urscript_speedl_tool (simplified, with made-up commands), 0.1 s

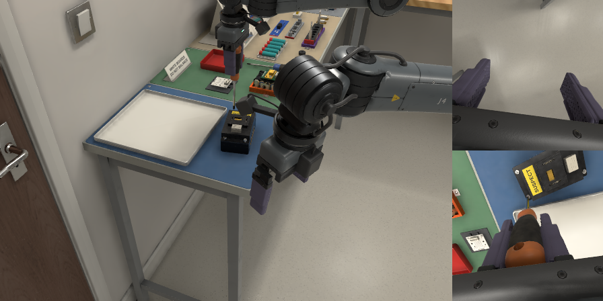R 14 550 1010, 0 100 0, -43 0 -90, 34. L 85 492 490, -8 99 13, 74 -2 67, 94. Base. Camera 742, -1 64 77, 100 1 0

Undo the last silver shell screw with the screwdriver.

right: speedl(in_tool([-0.004, 0.006, 0.007, -0.01, 0.00, 1.95]), a=5)
right: rq_move(255)
left: speedl(in_tool([0.000, 0.000, 0.000, 0.00, 0.00, 0.00]), a=5)
left: rq_move(0)
set_base([0.000, 0.000, 0.00])
